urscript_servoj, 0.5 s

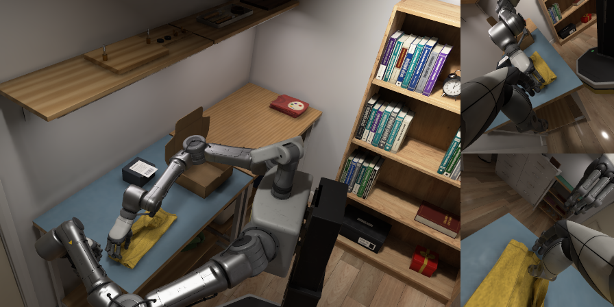R joints 76 25 -80 96 74 -45 7, 596 146 825, 1 0 -100, 17 99 0, 32, tips 15 27 134, 24 75 136, 6 75 135, -12 76 131. L joints 59 65 -44 90 116 -85 -64, 629 314 922, 0 0 -100, 16 99 0, 64, tips 12 -11 134, 25 -90 135, 7 -91 135, -12 -91 131. Torso joints 647. Base. Camera -13 1072 2161, 19 -78 -60, -95 -31 10
servoj([1.3343, 0.4447, -1.3932, 1.6715, 1.2885, -0.7891, 0.1227]) # right
rq_move(176) # right
set_thumb([0.015, 0.027, 0.134]) # right
set_index([0.024, 0.075, 0.136]) # right
set_middle([0.006, 0.075, 0.135]) # right
set_ring([-0.012, 0.076, 0.131]) # right
servoj([1.0236, 1.1315, -0.7728, 1.5655, 2.0286, -1.4760, -1.1145]) # left
rq_move(98) # left
set_thumb([0.012, -0.011, 0.134]) # left
set_index([0.025, -0.090, 0.135]) # left
set_middle([0.007, -0.091, 0.135]) # left
set_ring([-0.012, -0.091, 0.131]) # left
set_torso([0.647])
set_base([0.000, 0.000, 0.0000])

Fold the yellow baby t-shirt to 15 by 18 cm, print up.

servoj([1.3054, 0.4277, -1.4056, 1.6466, 1.2798, -0.7722, 0.1076]) # right
rq_move(172) # right
set_thumb([0.015, 0.026, 0.134]) # right
set_index([0.024, 0.076, 0.136]) # right
set_middle([0.006, 0.076, 0.135]) # right
set_ring([-0.012, 0.077, 0.131]) # right
set_thumb([0.012, -0.010, 0.134]) # left
set_ring([-0.012, -0.091, 0.132]) # left
set_base([0.000, 0.000, 0.0003])
